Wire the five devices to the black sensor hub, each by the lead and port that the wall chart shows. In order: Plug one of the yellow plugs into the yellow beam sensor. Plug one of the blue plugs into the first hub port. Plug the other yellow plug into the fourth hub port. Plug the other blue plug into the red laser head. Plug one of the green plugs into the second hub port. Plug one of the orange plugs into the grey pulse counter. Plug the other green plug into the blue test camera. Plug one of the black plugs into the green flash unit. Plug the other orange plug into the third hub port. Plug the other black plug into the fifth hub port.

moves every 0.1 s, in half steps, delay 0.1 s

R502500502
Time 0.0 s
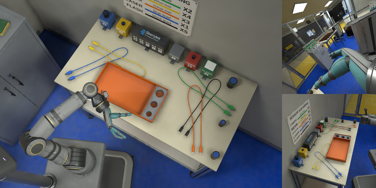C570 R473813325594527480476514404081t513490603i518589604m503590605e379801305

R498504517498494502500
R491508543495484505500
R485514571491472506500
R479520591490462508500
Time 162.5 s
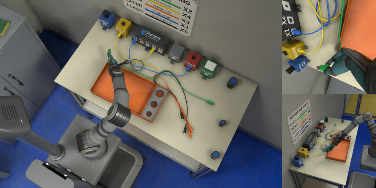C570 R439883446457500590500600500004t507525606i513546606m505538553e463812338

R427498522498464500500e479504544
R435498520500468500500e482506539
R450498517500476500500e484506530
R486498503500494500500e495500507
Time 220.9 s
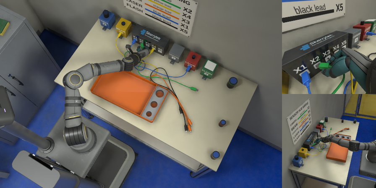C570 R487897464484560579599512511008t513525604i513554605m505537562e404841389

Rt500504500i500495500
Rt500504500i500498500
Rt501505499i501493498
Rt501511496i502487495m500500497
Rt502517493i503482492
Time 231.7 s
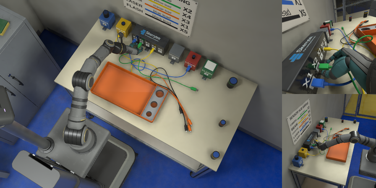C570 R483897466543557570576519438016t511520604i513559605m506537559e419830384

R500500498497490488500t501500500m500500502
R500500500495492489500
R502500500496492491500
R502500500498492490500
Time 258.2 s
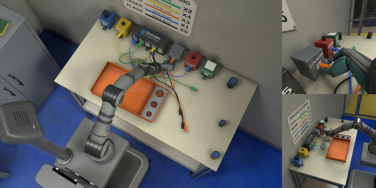C570 R530897439533563571590500457003t513527604i514549605m505538552e456824362

hold
hold
hold
R503500514t505522490i502478489
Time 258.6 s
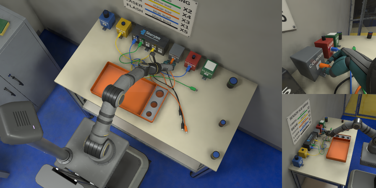C570 R530897439533563570590500457003t513528604i515549605m505538552e457824362

R502502520t506523489i503477488
R502502520
Rt506523490
hold
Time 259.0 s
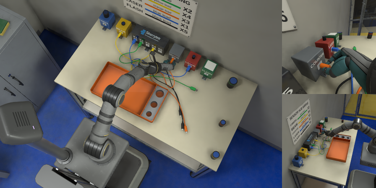C570 R530897440534563570590500457003t513528603i513549604m505538552e457825363

hold
hold
hold
hold
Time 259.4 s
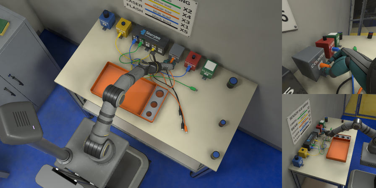C570 R531897441534563570590499457003t514528604i513549604m505538552e457825363

hold
R500500502t505532483i507470482
R499500496t506534481i508468480
R499500494
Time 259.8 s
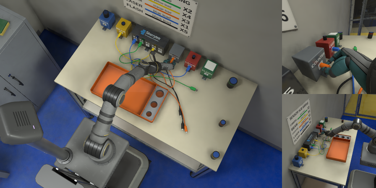C570 R530897441533562571590500457003t515528604i513548604m505538552e457825363

Rt504527487i506475486
Rt500509497i501491497
Rt498499500i500501500
R502500498t499498500i500501500
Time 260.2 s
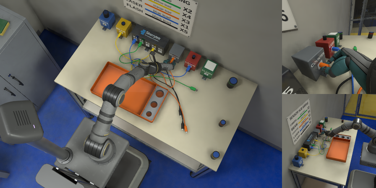C570 R530897440533562571591500458004t516527604i513550605m505538552e457825363

Rt499498500i500501500
Rt499498500i500501500
Rt499495500i500505500m500500501
Rt498495500i500506500m500500502
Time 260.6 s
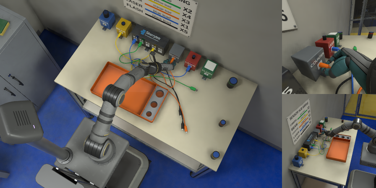C570 R530897440533562571591500458008t515524604i513552605m505538552e457825363

Rm500499506
Ri499503500m500500505
R500496498m500500505
R496482493i500501500m500501503
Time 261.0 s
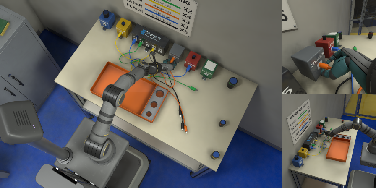C570 R530897440533563571591500458015t514520604i513558605m505537558e457825363

R493466485t499500501m500500502
R487454476m500500502
R481452467
R480456465
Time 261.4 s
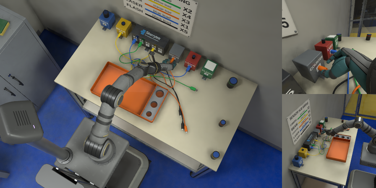C570 R529892437533562571591500458015t513520605i513558605m505537560e456821360

R483462467m500500501
R489476478
hold
Rm500499501
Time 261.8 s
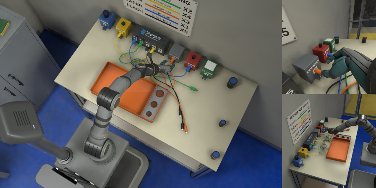C570 R526886432533562571591500458015t513520605i513558605m505537561e453813355

hold
hold
R509504486500510500500i500501500
R518508471502522500500
R524512462502536500500
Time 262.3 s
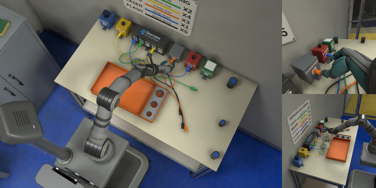C570 R527886430537562569588500453015t513520605i513559605m505536562e453814355

R528510459504542499500
R528510459502546498500
R528506459502548498500
R528508459502548498500
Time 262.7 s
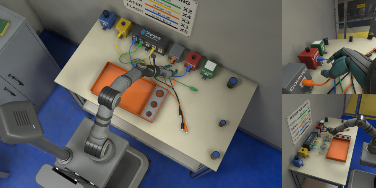C570 R533888423554561558574500432015t513520605i513559605m505536562e454817358

R528506459503550497500
R528506461503548497500
R528506461502548498500
R530508461502548498500
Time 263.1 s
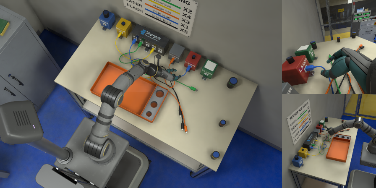C570 R538889416569559542551500414015t513520605i513559605m505536562e457822361

R530510461501548496500
R528514461501548496500
R528518461501548496500
R532526458499544496500
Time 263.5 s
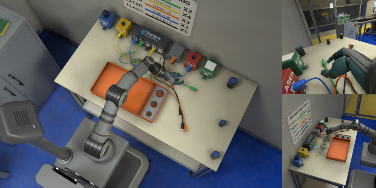C570 R543891409579557521525500403015t513520605i513559605m505536562e461832365

R534536458500536498500
R532544458500522498500
R528544461
R518532471
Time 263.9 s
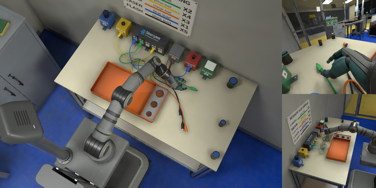C570 R548897402582556508509500400015t513520605i513559605m505536562e465840366

hold
hold
hold
hold
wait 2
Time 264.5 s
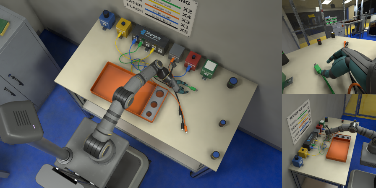C570 R550900399583556507509500400015t513520605i513559605m505536562e466841366

R522500505500508500500
R539504510500516500500
R547512510500518500500
R536518504
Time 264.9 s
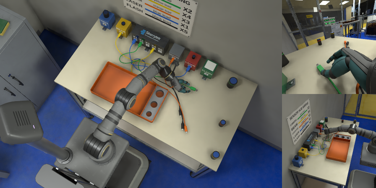C570 R554900401583556503503500400015t513520605i513559605m505536562e468847366

R520516500
R510508498502502500500e504564491
R504504499
hold
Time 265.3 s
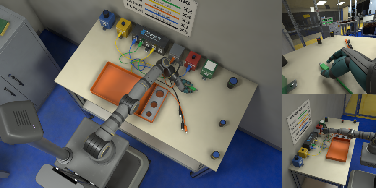C570 R557903400583556500499500400015t513520605i513559605m505536562e472865365

hold
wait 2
Rt500506500i500496500
R502502500
Rt500506500i500496500
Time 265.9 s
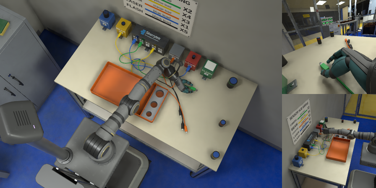C570 R557903401583556500499500400012t513522605i513558605m505536562e472868365

Rt500505500i500496500
Rt500505500i500496500
Rt500501499i500499500
Rt501508497i501493498m500500499
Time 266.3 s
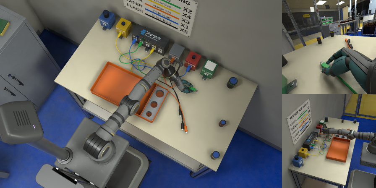C570 R557903401583556500499501400006t513527605i513555605m505536562e472868365

Rt501515494i502486495m500500497
R502500502498496500500t501507498i501493498m500500499e498468502
R504504499498490500500t500498501i500502500m500500501e494422511
R501506496500482500500t500496502i500503501
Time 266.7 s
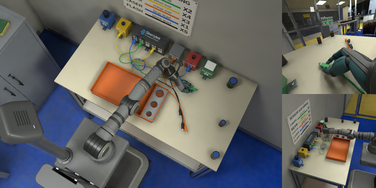C570 R557904401583556500500500400003t513529604i513553605m505536560e472867365

R500508490500480500500t500496501i500503501
R499508488500480500500t500497500i500503500
R500508492500484500500t500496500i500504500
R499504494500488502500t500492500i500506500
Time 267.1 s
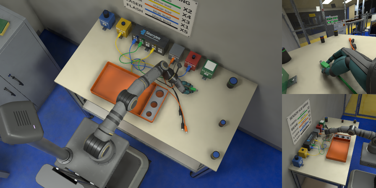C570 R558905400582556510512500401009t513525605i513557605m505536562e469849366

R500502498i499503500
Rt499493499
R500502500500500500500
Rt499497499
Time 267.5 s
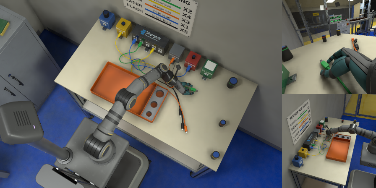C570 R558905400582556513516500401018t514518605i513561606m505536562e469846366

Rt499500500
Rt499501500
Ri500498499
Rt500506499i501493498m500500499
Rt500511498i501489497m500500497
Rt500515497i501487497
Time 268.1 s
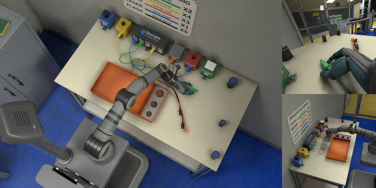C570 R558905400582556513516500401018t514517604i513558605m505536562e469847366

Rt498497501i499506502m500500501
Rt498492502i499510503
Rt498490502i499512502
Rt498492501i499508501
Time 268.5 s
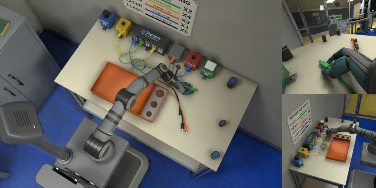C570 R558905400582556513516500401012t513522604i513557605m506536561e469847366

hold
R502502500t498496500
R505502497i499502500
Rt499506500i500494500
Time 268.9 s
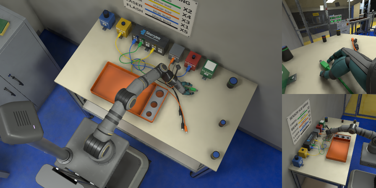C570 R558905400582556513516500401022t513516605i513563606m505536562e469847366

R505502497i500493500
Ri500492499
Rt499506499i500492499
Rt499506499i500493499
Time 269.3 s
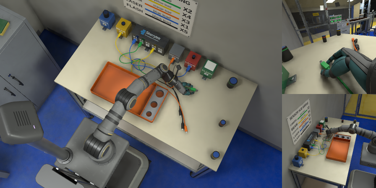C570 R558905399582556513516500401012t514521605i513555605m505536562e469847365

Ri500495500
Rt499504500i500495500
Rt500503499i501496499
Rt501510497i502489496m500500498
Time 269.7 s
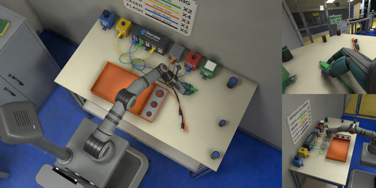C570 R558905399582556513516500401007t513524605i513552606m505536562e469847365

Rt501517493i503483492m500500497
R500488500t500515495i502486494
R500470500t500508498i501493498m500500497
R500454500t500506499i501495499
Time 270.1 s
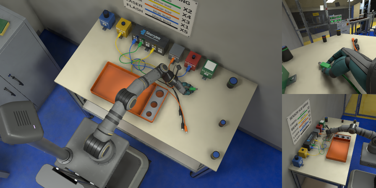C570 R558904399582556513516500401004t513526604i513549604m506536559e469846365

R500450500m500500497
R502460500i501494498
R502476498t501508498i501491497m500500497
hold
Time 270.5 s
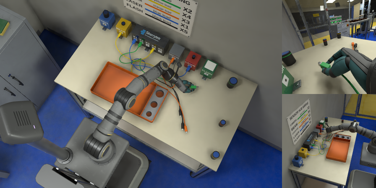C570 R558897399582556513516500401005t513526604i513550605m506536556e468842365

hold
Rm500501498
hold
hold
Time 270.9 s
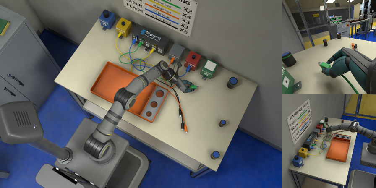C570 R558897399582556513516500401005t513526604i513550605m506537553e468841364

hold
R486476501500498500500
R470452503500494500500
R456432504500482500500
R451430501500470500500t501510497
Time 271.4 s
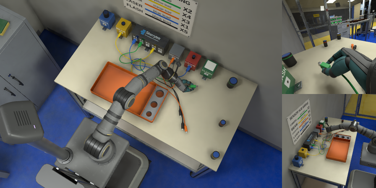C570 R556894400582556514517500401005t513526604i513550605m506537553e467837364

R445434500500460500500t502512497i502489497
R438440499500456500500t502514496i502487496
R431448503500454502500t502515495i503485494
R427458504498456502500t502516494i503483492
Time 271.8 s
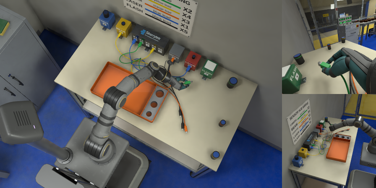C570 R547882400577555531537500407004t514527604i513550605m506537553e458819357

R425466504498456502500t502518493i504481491
R424474507498456500500
R420476507500454500500i504482492
R420480509500454500500
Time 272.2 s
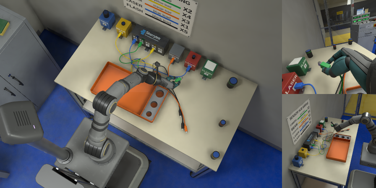C570 R532875402564556552563499422004t514527604i513549605m506537553e447804344

R420480509500454502500
R420480509500456502500
R422480509500456502500
R423482511500454500500
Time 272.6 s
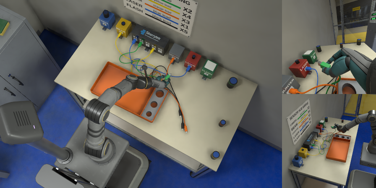C570 R518871404548556568582500442004t514527604i513549605m506537553e442798332

R421484515500454500500
R422486517500454500500
R423490521500454502500t502516494i503484493
R423494523500454502500t501514495i502486494
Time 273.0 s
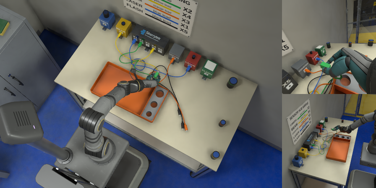C570 R505869406531556577593500463004t514527604i513549605m506537553e439795325

R424498527498454502500t502512496i502487495
R424500529498454500500t501507498i501492497
R425500533500454500500
R425504533500454500500i501492498
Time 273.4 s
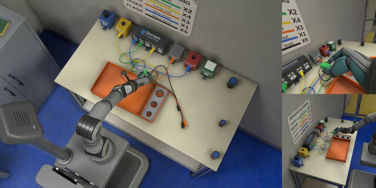C570 R491868411509556582599500489004t513527604i513550605m506537553e437794318

R426504535500454502500t502508498
R426506535500454502500
R426504535500456502500t503509497i502489496
R428504534500456500500t503511497i502487495
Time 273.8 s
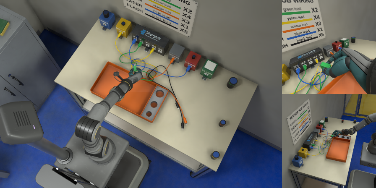C570 R477869416487556582599500516004t513527604i513550605m506537553e436794317

R437504530500460500500t503513496i503485494
R450502525500468500500t503511497i502488496
R469502515500480500500t502509497i501490496
Rt502507498i500492497
